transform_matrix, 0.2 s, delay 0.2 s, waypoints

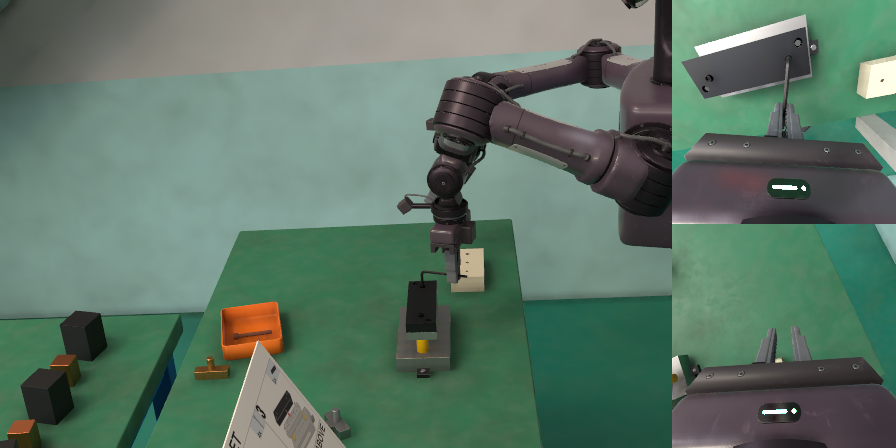R 574 -251 155, 55 -3 -83, -5 -100 0, 21. L 444 62 129, 0 -1 -100, -5 -100 1, 4. Base. Camera -62 1782 1053, 36 -84 -41, -93 -36 -9
right matrix: 0.831 -0.047 0.555 0.574 -0.037 -0.999 -0.029 -0.251 0.556 0.003 -0.831 0.155; gripper: 0.021
left matrix: 0.999 -0.050 -0.005 0.444 -0.050 -0.999 -0.006 0.062 -0.004 0.006 -1.000 0.129; gripper: 0.004
base: 0.000 0.000 0.000

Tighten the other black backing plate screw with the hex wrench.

right matrix: 0.829 -0.050 0.557 0.575 -0.047 -0.999 -0.019 -0.250 0.557 -0.010 -0.830 0.155
left matrix: 0.985 -0.172 -0.001 0.445 -0.172 -0.985 0.001 0.073 -0.001 -0.001 -1.000 0.129; gripper: 0.000
base: 0.000 0.000 0.001
